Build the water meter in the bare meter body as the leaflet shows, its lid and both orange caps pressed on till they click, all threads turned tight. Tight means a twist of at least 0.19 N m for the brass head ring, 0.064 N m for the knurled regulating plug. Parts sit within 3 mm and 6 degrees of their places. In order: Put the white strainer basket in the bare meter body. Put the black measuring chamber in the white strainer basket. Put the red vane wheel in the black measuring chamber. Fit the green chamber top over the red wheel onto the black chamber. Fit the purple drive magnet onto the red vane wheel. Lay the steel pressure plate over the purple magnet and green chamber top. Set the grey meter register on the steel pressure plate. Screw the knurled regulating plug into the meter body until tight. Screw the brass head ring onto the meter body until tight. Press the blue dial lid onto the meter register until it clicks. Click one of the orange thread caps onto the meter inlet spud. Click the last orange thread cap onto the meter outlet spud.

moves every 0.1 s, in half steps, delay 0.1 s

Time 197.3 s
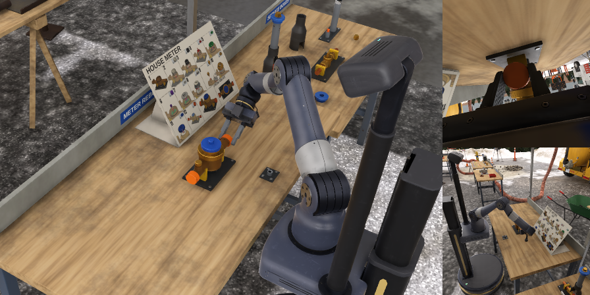C540 R523818634460557428587500451038e566731612

R501500502
R501500502
hold
hold
R501500502500500500514
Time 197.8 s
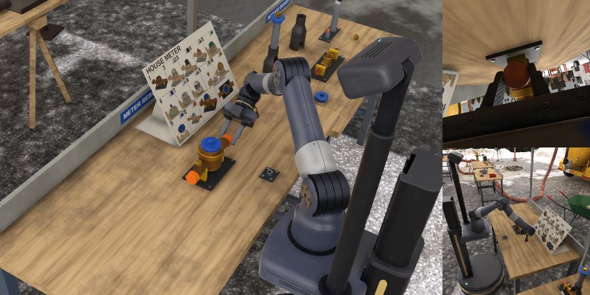C540 R523818634460556428587500451038e566732612

hold
hold
hold
hold
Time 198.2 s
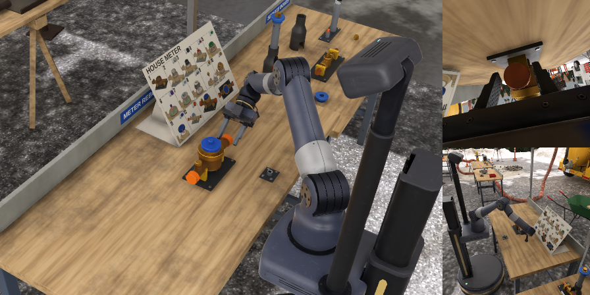C540 R523818634460556428587500451052e566732613

hold
R508482509
R514464520
R515444521507500496500
R514430520514498491528
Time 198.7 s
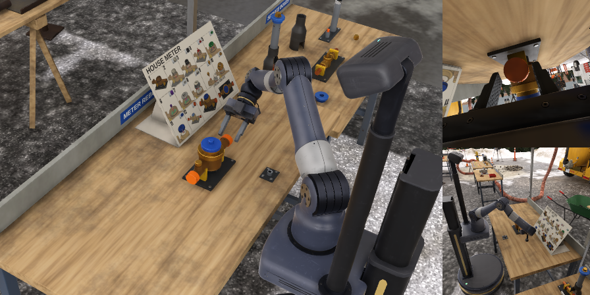C540 R525814637460556428587500451052e567731613

R511422517518500490500
R509424514518500490500
R508434509515500490500
R506454508511500494500
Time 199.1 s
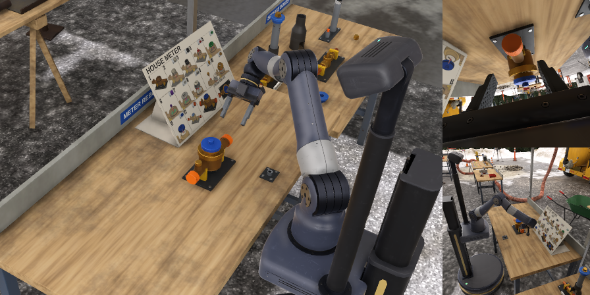C540 R527799641464567435587500451072e569721606

R504476505506500498500
hold
hold
hold
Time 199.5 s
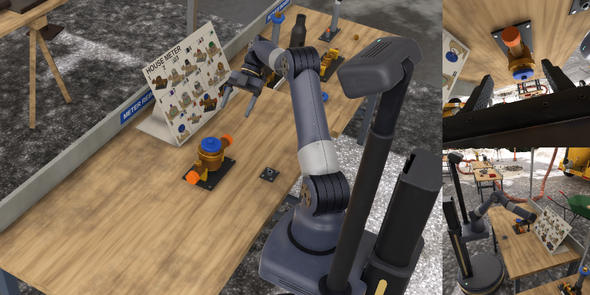C540 R528792642466572439587500451080e570717603

hold
hold
hold
hold
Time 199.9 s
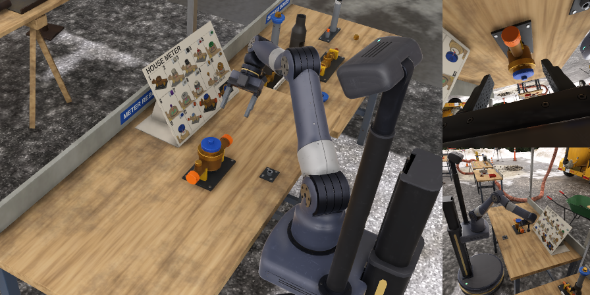C540 R528793642466572439587500452080e570717603

hold
hold
hold
hold
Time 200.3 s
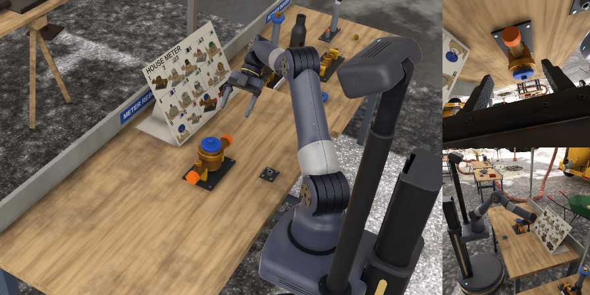C540 R528793642466572439587500452080e570717603

done
